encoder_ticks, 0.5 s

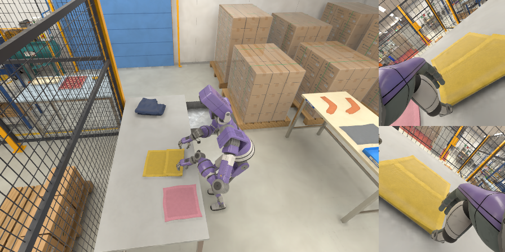R joints 17 20 -34 139 -18 -86 40, 374 -100 873, 17 -1 -99, 98 -5 17, 46, tips 15 16 124, 21 77 126, 4 77 125, -12 78 121. L joints 51 53 -65 136 4 -75 69, 404 122 874, 17 -3 -98, -98 14 -17, 46, tips 15 -16 125, 21 -77 125, 4 -77 125, -13 -78 121. Torso joints 457. Base. Camera 465 1112 2262, -8 -73 -68, -99 11 1
2237,2281,1663,3628,1846,1066,2499,46,15,16,124,21,77,126,4,77,125,-12,78,121,2633,2652,1307,3596,2089,1193,2837,46,15,-16,125,21,-77,125,4,-77,125,-13,-78,121,457,0,0,2048

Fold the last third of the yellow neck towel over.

2241,2276,1667,3600,1849,1081,2504,46,15,16,124,21,77,126,4,77,125,-12,78,121,2637,2636,1306,3563,2095,1209,2829,46,15,-16,125,21,-77,125,4,-77,125,-13,-78,121,457,0,0,2048
